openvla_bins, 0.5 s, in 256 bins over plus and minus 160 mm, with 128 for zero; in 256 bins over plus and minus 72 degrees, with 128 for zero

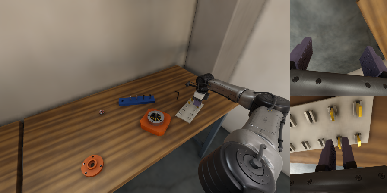R 340 42 890, 0 77 64, 64 -49 59, 16. L -366 320 177, 0 76 65, 26 -62 74, 94. Base. Head -75 40. Camera 1517, 0 -76 -65

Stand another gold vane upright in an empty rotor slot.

128 133 133 128 129 129 0 128 128 128 128 128 128 255 128 128 128 128 128
